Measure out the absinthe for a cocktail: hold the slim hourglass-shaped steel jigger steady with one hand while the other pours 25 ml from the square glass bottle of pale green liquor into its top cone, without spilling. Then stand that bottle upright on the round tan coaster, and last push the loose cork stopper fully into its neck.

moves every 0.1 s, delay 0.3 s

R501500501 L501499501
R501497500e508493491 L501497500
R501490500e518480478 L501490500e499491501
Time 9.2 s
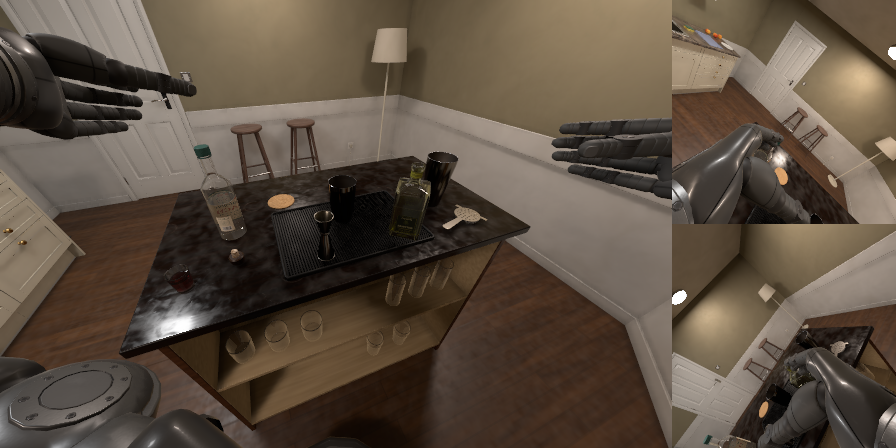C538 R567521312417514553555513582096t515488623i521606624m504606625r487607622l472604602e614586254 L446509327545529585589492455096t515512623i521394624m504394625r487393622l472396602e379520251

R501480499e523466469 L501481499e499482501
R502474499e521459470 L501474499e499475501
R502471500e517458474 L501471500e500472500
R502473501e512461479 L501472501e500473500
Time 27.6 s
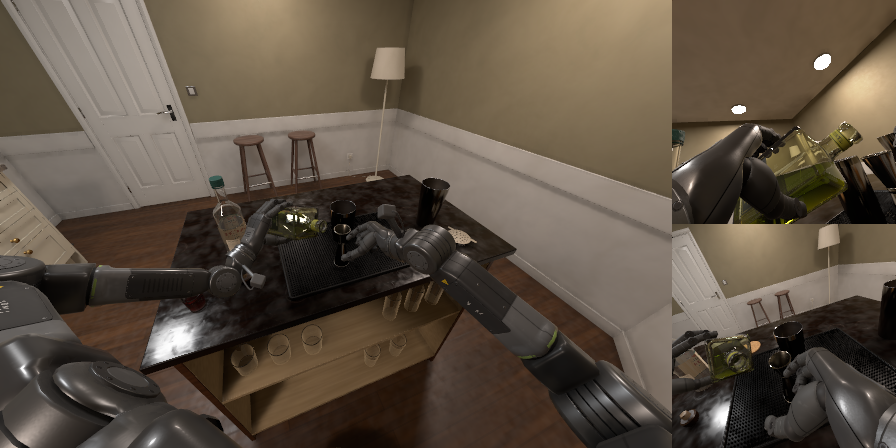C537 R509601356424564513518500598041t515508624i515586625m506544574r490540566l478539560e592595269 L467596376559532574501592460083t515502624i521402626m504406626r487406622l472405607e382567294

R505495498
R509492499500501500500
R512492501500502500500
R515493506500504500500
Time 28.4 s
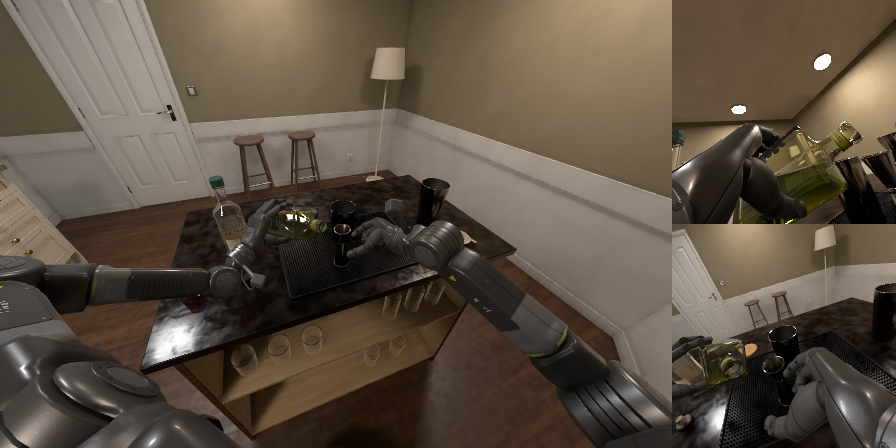C537 R514598358425564516522500598041t515508624i515586625m506544574r490540566l478539560e594593269 L467596376559532574501592460083t515502624i521402626m504406626r487406622l472405607e382567294

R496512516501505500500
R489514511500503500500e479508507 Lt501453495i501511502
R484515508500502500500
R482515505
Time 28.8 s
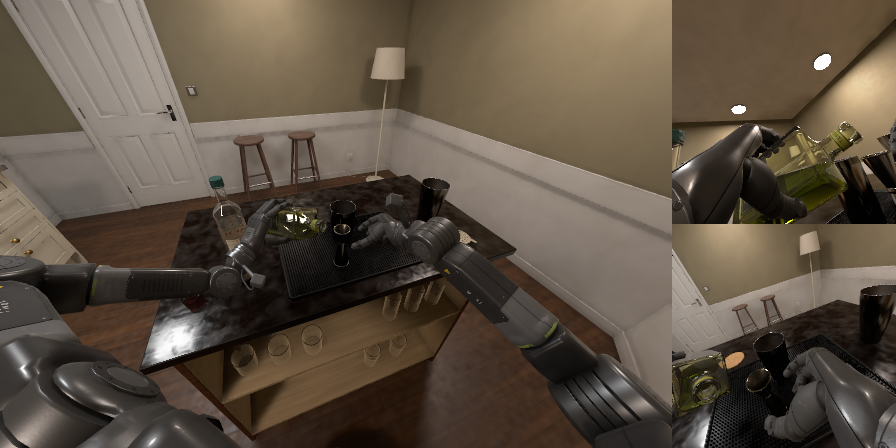C537 R516601367427564523531500595041t515508624i515586625m506544574r490540566l478539560e589593271 L467596376559532574501592460083t515502624i521402626m504406626r487406622l472405607e382567294

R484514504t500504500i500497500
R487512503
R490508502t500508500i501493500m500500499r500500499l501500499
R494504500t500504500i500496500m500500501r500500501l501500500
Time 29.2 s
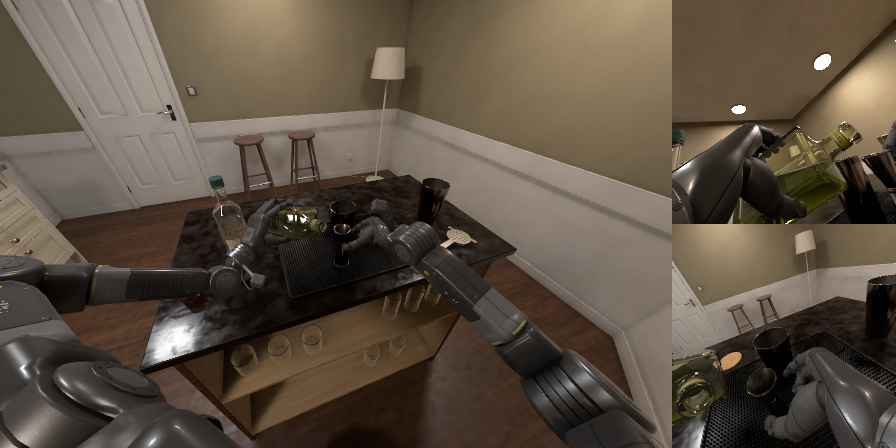C537 R510608371427564525533500594041t515508624i515586625m506544574r490540566l478539560e582596273 L467596376559532574501592460083t515502624i521402626m504406626r487406622l471405607e382566294

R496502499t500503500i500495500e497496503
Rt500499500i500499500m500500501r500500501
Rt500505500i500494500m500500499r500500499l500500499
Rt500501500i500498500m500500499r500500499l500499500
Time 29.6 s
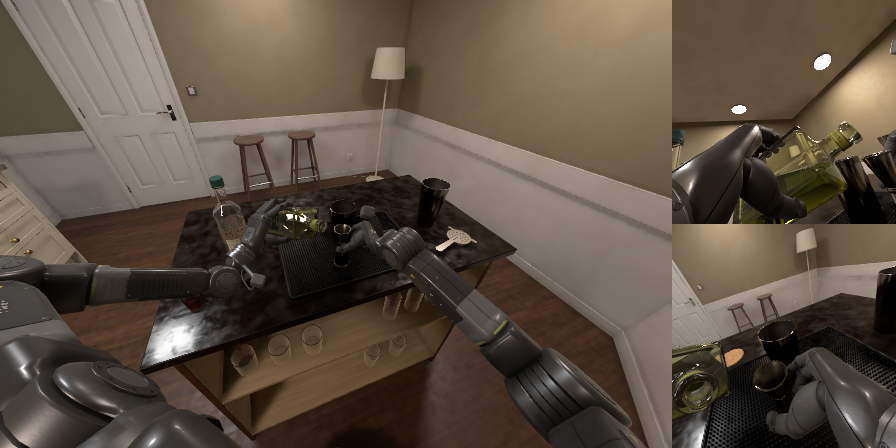C537 R506612372428564525533500594031t515515624i515579625m506544574r490540566l479539559e579597274 L467596376559532574501592460083t515502624i521402626m504406626r487406622l471405607e382566294

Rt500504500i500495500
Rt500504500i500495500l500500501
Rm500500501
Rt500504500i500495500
